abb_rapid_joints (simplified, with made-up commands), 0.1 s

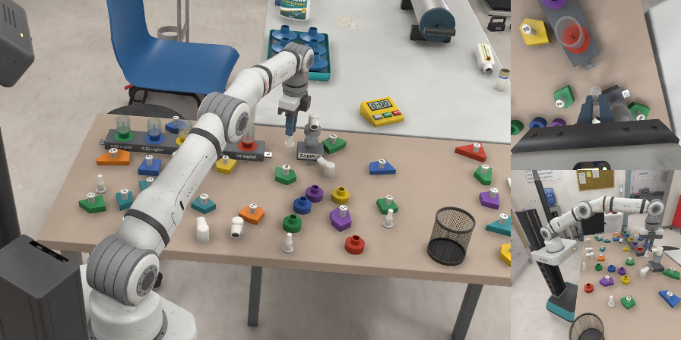R joints -3 61 36 0 83 -96, 802 43 101, 1 0 -100, 99 15 1, 11. Torso joints 555. Base. Camera -646 -695 1109, 70 41 -58, 54 -84 5
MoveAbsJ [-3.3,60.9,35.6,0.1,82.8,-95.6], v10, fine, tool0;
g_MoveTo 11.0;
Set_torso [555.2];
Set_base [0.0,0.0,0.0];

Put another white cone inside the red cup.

MoveAbsJ [-4.0,59.8,33.6,0.1,85.9,-92.8], v200, fine, tool0;
g_MoveTo 0.0;
Set_base [-0.2,0.0,0.0];
